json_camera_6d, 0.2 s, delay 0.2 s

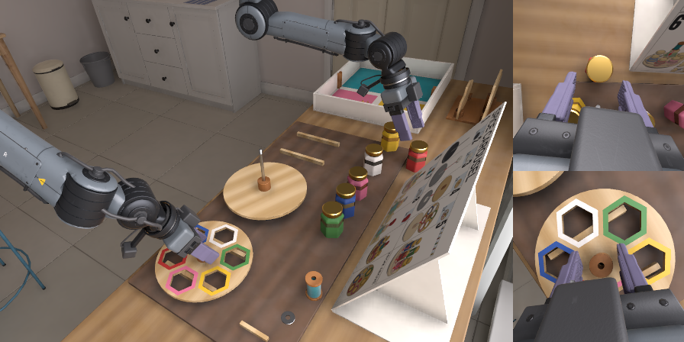R -110 162 775, 47 51 72, 54 48 -69, 50. L 393 -105 930, 41 86 31, -67 51 -54, 60. Base. Camera 1402, -10 -78 -62
{"right": {"position": [-0.110, 0.162, 0.775], "rotation": [0.697, -0.716, 0.050, 0.539, 0.476, -0.695], "gripper": 0.050}, "left": {"position": [0.393, -0.105, 0.930], "rotation": [0.621, -0.012, -0.784, -0.669, 0.513, -0.538], "gripper": 0.060}, "base": [0.000, 0.000, 0.000]}

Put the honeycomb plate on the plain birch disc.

{"right": {"position": [-0.109, 0.165, 0.777], "rotation": [0.697, -0.715, 0.050, 0.538, 0.476, -0.696], "gripper": 0.015}, "left": {"position": [0.393, -0.105, 0.930], "rotation": [0.621, -0.012, -0.784, -0.669, 0.513, -0.538], "gripper": 0.060}, "base": [0.000, 0.000, 0.000]}
